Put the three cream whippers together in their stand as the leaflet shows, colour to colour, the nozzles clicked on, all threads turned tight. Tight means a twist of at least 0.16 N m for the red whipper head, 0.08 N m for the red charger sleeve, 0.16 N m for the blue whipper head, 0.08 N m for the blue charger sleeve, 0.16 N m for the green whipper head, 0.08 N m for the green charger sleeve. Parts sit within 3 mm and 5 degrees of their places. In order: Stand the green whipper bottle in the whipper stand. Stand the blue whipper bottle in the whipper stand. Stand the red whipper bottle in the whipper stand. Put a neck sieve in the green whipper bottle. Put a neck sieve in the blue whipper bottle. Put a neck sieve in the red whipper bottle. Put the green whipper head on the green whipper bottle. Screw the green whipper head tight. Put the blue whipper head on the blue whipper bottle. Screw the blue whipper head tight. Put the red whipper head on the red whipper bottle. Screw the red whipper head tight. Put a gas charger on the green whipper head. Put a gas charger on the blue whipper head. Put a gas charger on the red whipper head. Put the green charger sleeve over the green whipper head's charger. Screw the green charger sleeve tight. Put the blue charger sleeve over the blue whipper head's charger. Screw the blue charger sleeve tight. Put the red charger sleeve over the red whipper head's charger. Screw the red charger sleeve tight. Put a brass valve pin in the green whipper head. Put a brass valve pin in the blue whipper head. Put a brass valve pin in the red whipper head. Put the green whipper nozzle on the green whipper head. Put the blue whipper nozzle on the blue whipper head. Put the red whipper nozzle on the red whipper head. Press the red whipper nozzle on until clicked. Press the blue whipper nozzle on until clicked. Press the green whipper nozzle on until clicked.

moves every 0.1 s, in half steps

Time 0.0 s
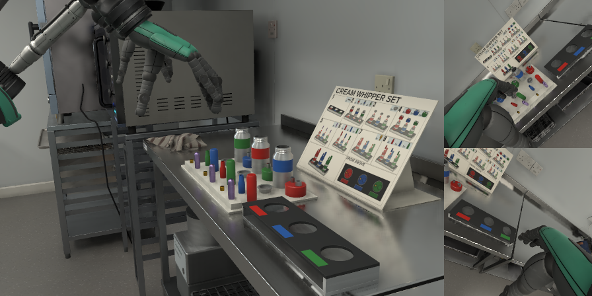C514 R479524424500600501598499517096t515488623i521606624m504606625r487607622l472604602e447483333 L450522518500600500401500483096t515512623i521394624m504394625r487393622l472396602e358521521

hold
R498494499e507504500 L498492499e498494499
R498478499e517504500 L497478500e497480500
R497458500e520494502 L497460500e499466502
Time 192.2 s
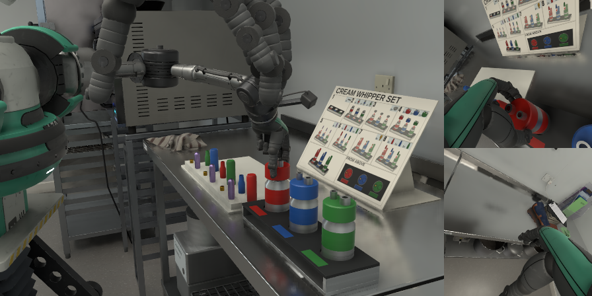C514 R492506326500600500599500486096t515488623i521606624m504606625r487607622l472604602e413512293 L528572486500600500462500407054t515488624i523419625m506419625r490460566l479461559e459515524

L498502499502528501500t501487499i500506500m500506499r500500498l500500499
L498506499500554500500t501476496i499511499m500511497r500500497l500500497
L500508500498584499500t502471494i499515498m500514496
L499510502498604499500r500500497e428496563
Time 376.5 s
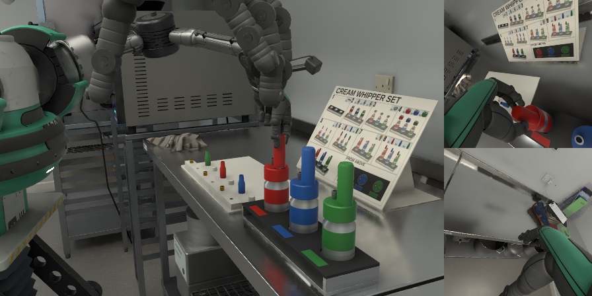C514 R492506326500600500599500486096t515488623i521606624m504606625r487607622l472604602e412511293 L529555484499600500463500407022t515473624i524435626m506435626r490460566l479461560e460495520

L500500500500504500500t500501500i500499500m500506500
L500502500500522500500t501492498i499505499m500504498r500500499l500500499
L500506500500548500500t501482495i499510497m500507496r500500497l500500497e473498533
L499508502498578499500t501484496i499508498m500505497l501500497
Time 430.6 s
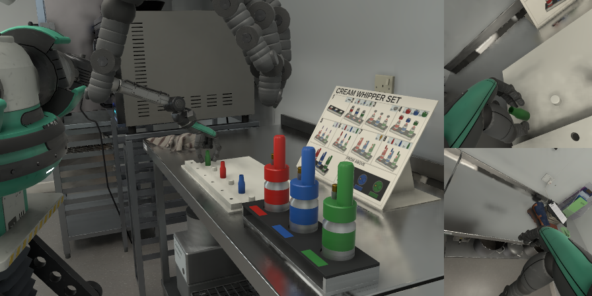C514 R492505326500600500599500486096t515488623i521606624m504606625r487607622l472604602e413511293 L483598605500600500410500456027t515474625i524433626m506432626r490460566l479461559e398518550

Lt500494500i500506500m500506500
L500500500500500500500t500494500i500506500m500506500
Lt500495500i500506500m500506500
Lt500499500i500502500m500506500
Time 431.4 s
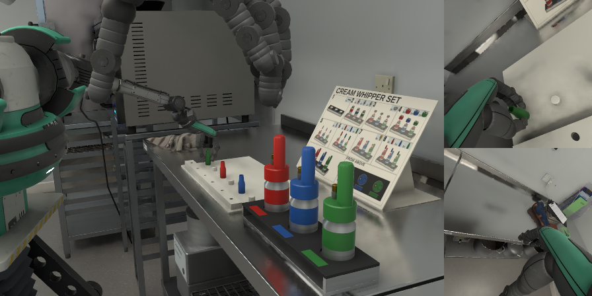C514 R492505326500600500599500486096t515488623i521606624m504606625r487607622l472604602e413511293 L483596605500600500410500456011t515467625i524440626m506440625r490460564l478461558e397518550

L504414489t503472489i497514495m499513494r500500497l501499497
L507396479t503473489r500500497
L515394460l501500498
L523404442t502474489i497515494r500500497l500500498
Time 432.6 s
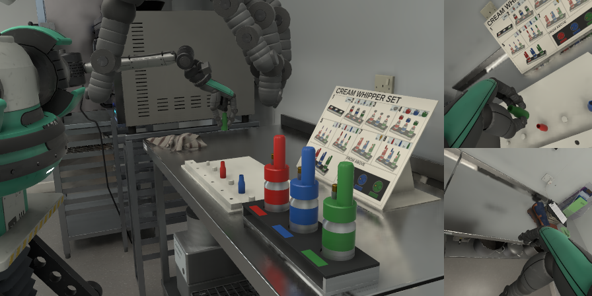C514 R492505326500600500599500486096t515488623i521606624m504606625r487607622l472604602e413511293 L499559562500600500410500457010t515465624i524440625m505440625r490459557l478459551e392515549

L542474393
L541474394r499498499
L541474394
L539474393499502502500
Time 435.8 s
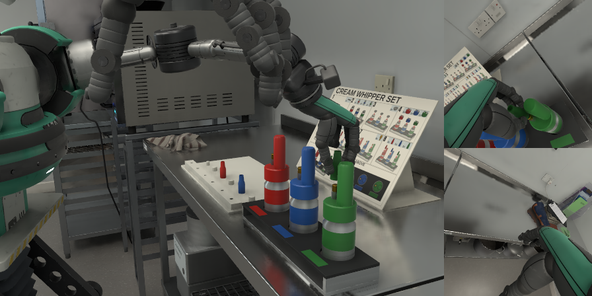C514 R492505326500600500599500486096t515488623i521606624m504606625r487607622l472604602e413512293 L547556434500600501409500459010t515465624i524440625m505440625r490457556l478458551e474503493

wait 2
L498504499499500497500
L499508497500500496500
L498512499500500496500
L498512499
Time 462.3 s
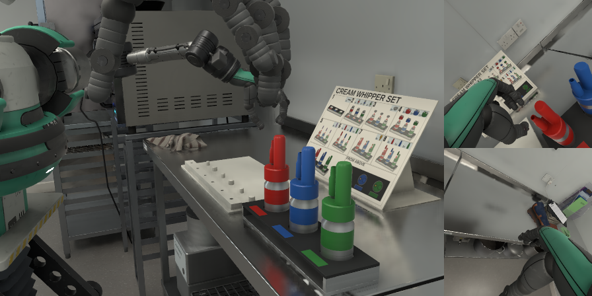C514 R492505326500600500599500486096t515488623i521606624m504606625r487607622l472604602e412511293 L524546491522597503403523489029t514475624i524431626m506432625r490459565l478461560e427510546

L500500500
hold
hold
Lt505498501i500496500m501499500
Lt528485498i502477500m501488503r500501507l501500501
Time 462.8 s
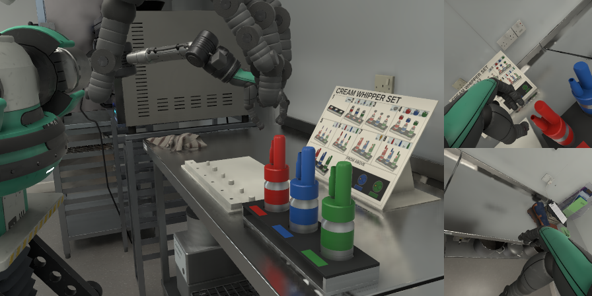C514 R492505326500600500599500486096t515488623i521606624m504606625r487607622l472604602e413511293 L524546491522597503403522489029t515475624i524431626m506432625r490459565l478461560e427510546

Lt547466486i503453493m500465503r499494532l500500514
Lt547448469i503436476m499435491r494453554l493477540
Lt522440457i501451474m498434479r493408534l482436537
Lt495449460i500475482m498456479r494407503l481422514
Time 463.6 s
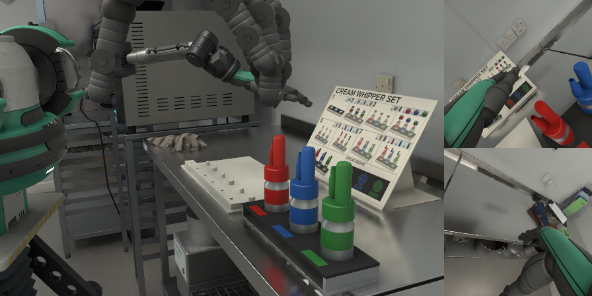C514 R492505326500600500599500486096t515488623i521606624m504606625r487607622l472604602e412511293 L524546491522597503403522489022t558399577i524365606m504358612r483363605l459385593e427510546

Lt485535512i493579520m501596481r506589495l511556507
Lt472544503i497569507m503577455r507584462l518574479
Lt472539494m502536454r504549447l515557460
Lt480526495i501515497r502513464l510522464
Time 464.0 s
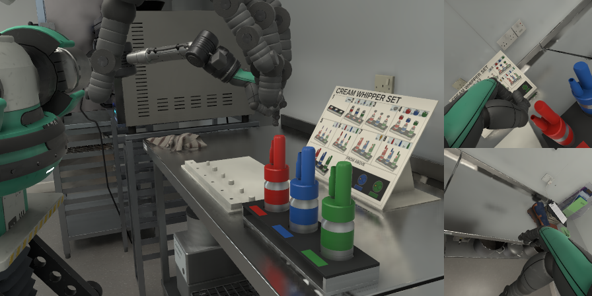C514 R492505326500600500599500486096t515488623i521606624m504606625r487607622l472604602e412511293 L524546491522597503403522489000t533443585i517446626m506455582r489458580l475459578e427510546

Lt490511497i500505499m500501492
Lt497503498i500503499l501500494
L502508501t498502499r500500499
L503522499t498502499
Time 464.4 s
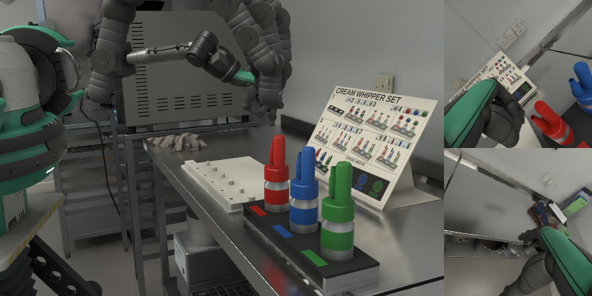C514 R492505326500600500599500486096t515488623i521606624m504606625r487607622l472604602e412511293 L524546491522597503403522489000t523454581i517452625m506456575r490460567l478461561e427510546

L503534499t498501499
L503538499498498499500i500501500
L503534499e499502502
L503528499
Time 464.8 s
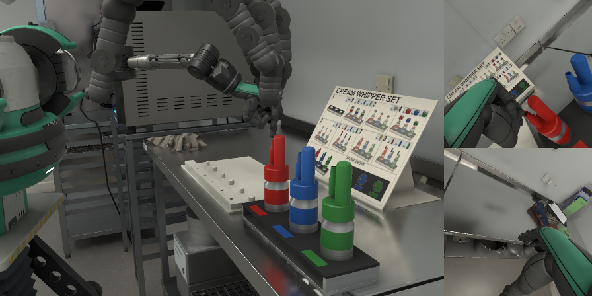C514 R492505326500600500599500486096t515488623i521606624m504606625r487607622l472604602e412511293 L525554491522597502403522488000t521456581i517452625m506456574r490460566l478461560e428512546

L500520500501500498500
L497522501i500499500
L495530502
L496536503
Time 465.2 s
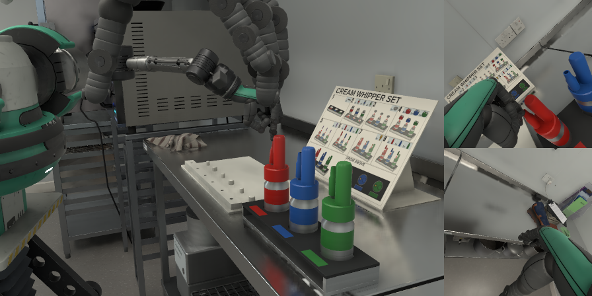C514 R491505325500600500599500486096t515488623i521606624m504606625r487607622l472604602e412511293 L525555490525597502404525488000t521456580i517452625m506456574r490460566l478461560e427512546

L498542503
L500544504i500499500
L498548503i500499500
hold
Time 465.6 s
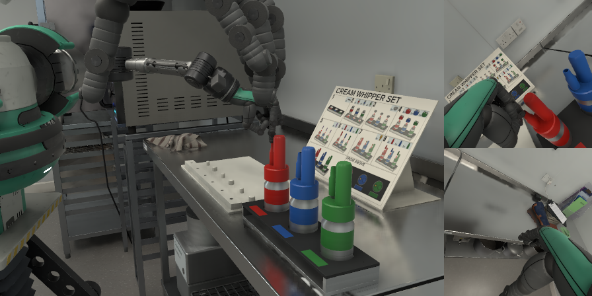C514 R491505325501600500599499486096t515488623i521606624m504606625r487607622l472604602e412511293 L525556490527596502404527488000t521456580i517454624m506456574r490460566l478461560e427513546

hold
hold
L501540503
L501528503
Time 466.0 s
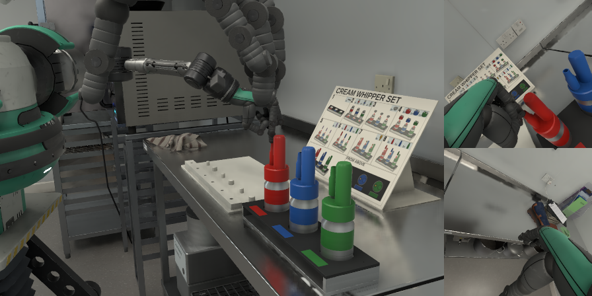C514 R491505325501600500599499486096t515488623i521606624m504606625r487607622l472604602e412511293 L525556490527596502404527488000t521456580i517453624m506456574r490460566l478461560e427513546

L501516503
L501504503
L501492503
L500482500
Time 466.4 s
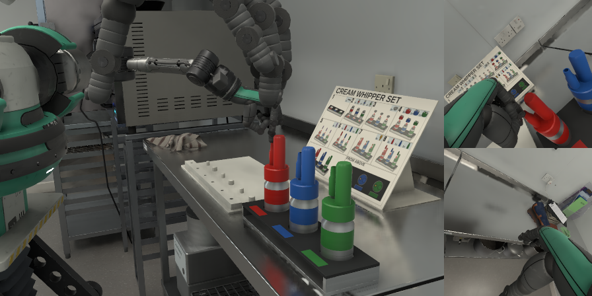C514 R492506326500600500599500486096t515488623i521606624m504606625r487607622l472604602e412511293 L525556491523597502404523488000t521456580i518454624m506456574r490460566l478461560e427512546

L498480499
L498486499i500499500
hold
hold
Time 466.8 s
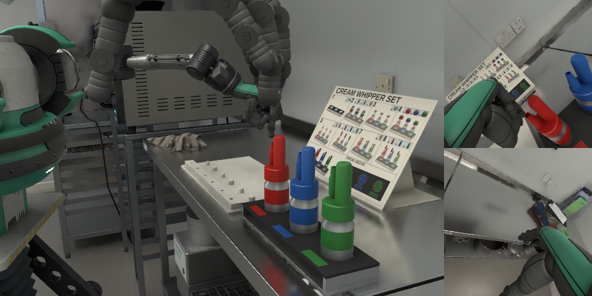C514 R492505326500600500599500486096t515488623i521606624m504606625r487607622l472604602e413511293 L525553491523597503403523488000t521456580i518455624m506456574r490460566l478461560e427512546

L500502500i500499500
L500498500
L500474496
L505448487i500499500
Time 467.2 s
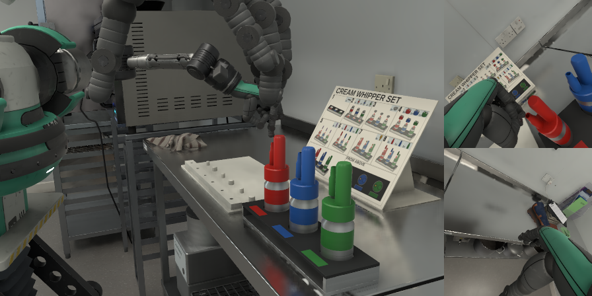C514 R492505326500600500599500486096t515488623i521606624m504606625r487607622l472604602e412511293 L525551491523597503403523488000t521456580i518455624m506456574r490460566l478461560e427511546

L517440457e544476483
L529452427e570474468
L537482404e591478452
L539510398e591488443
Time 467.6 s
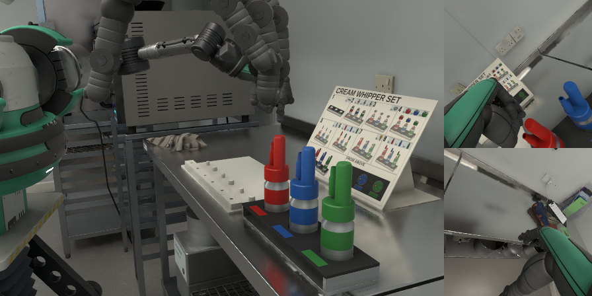C514 R492505326500600500599500486096t515488623i521606624m504606625r487607622l472604602e412511293 L530542478523597503403523488000t521456580i518455624m506456574r490460566l478461560e440507540

L534532411
L524538433500500500500
L512544461i499497501
L506542481
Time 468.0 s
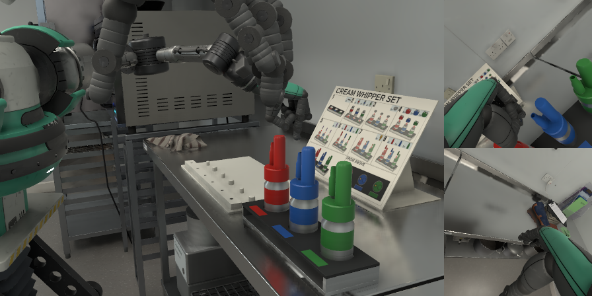C514 R492506326500600500599500486096t515488623i521606624m504606625r487607622l472604602e413511293 L535549464522597503403523488000t521456580i518455624m506456574r490460566l478461560e452508531

L504528493i499498501
hold
Li500499500
Li500499500
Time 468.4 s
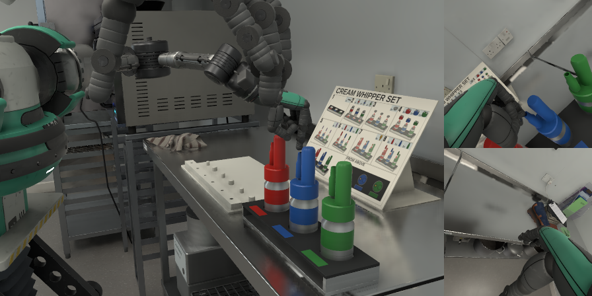C514 R492505326500600500599500486096t515488623i521606624m504606625r487607622l472604602e412511293 L535553463523597503403523488000t521456580i517453624m506456574r490460566l478461560e453509531

hold
L497504501i500501500
L497512501
L497518501i500501500
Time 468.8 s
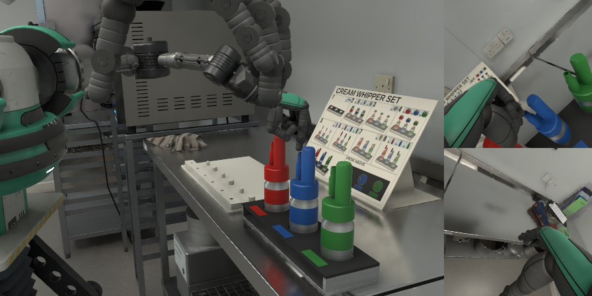C514 R492505326500600500599500486096t515488623i521606624m504606625r487607622l472604602e412511293 L535554463523597503403523488000t521456580i517453624m506456574r490460566l478461560e453510531

L498520499i500499500
L498526499
L498534499
L499540502i500499500
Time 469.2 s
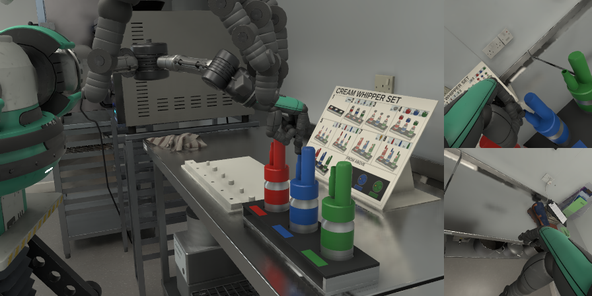C514 R491505326501600500599499486096t515488623i521606624m504606625r487607622l472604602e412511293 L535556462524597503404524488000t521456580i518454624m506456574r490460566l478461560e453511531

L501542503
L501546503
L499546502i500499500
hold
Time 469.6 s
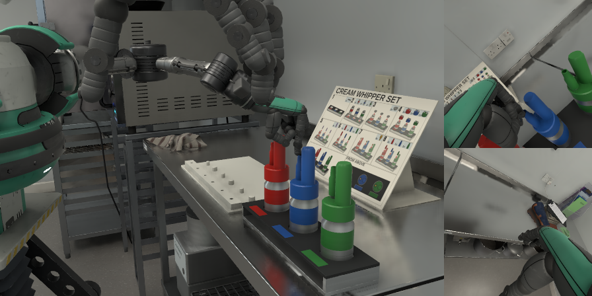C514 R491505326501600500599499486096t515488623i521606624m504606625r487607622l472604602e412511293 L535556463526596502404526488000t521456580i518454624m506456574r490460566l478461560e453512531

Li500499501
L502538501
L501528503i499498501
L502516501i499497501e504494497
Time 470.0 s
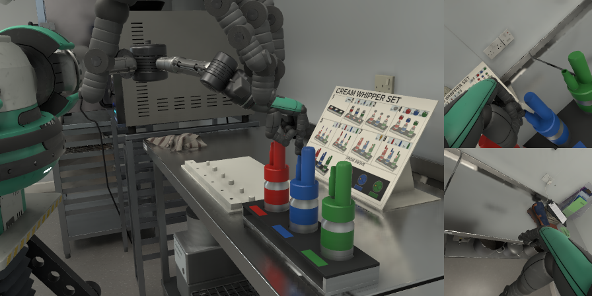C514 R491505326501600500599499486096t515488623i521606624m504606625r487607622l472604602e412511293 L535556463526597502404526488000t521456580i517452624m506456574r490460566l478461560e453512531

L502502501e500486500
L502492501e501490498
L502482501
L500484500i500501500
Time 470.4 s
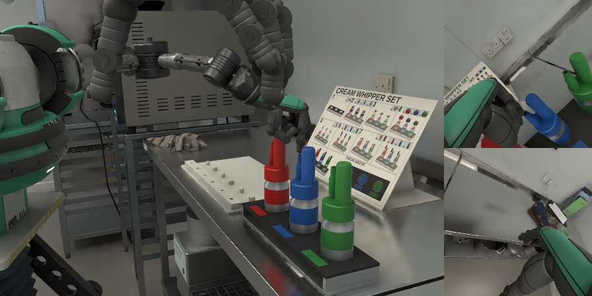C514 R492506326500600500599500486096t515488623i521606624m504606625r487607622l472604602e412511293 L535554463523597503403523488000t521456580i517450625m506456574r490460566l478461560e453510531

L498486499
hold
Li500501500
hold
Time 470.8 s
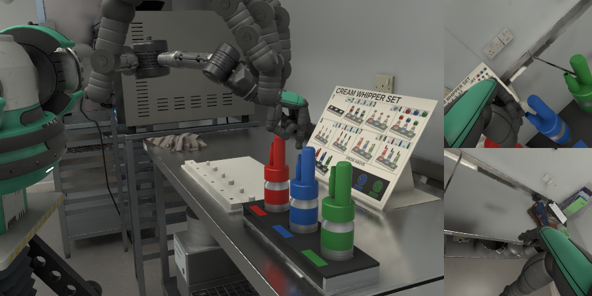C514 R492505326500600500599500486096t515488623i521606624m504606625r487607622l472604602e412511293 L535553463523597503403523488000t521456580i517452625m506456574r490460566l478461560e453509531

L502496501
L501472498
L504448489
L516440459500502500500
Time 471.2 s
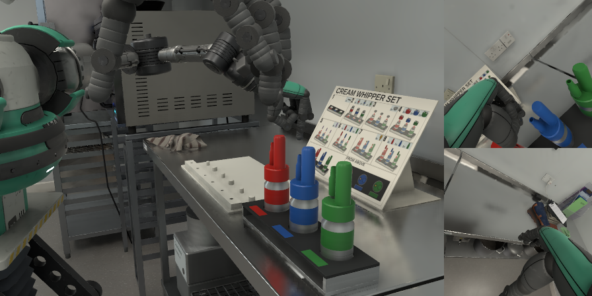C514 R492505326500600500599500486096t515488623i521606624m504606625r487607622l472604602e412511293 L536546461523597503403523488000t521456580i517453624m506456574r490460566l478461560e453507530

L528452429e549472445
L537480404500502500500e560478426
L540508399500502500500
L534530411
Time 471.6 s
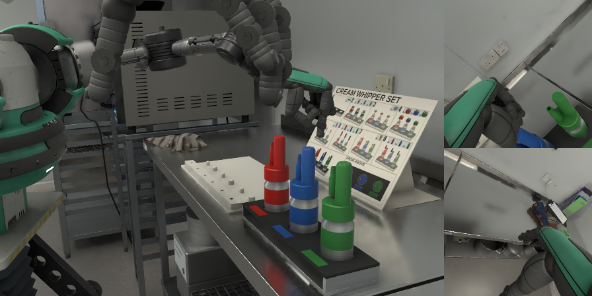C514 R492505326500600500599500486096t515488623i521606624m504606625r487607622l472604602e412511293 L543543443522597503403523490000t521456580i517453624m506456574r490460566l478461560e464504517

L525540434498502499500
L514544462
L506542481
L501528494
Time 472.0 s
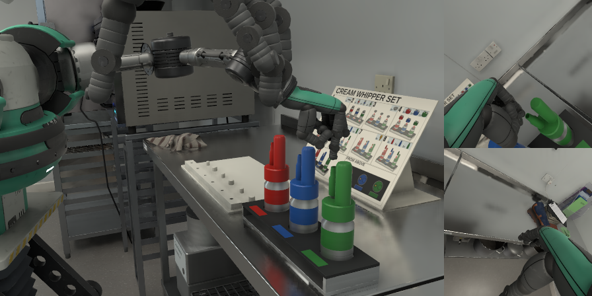C514 R492505326500600500599500486096t515488623i521606624m504606625r487607622l472604602e412511293 L546552435523597502403523490000t521456580i517453624m506456574r490460566l478461560e469508508

hold
hold
hold
L497506501
L495514502503500499500
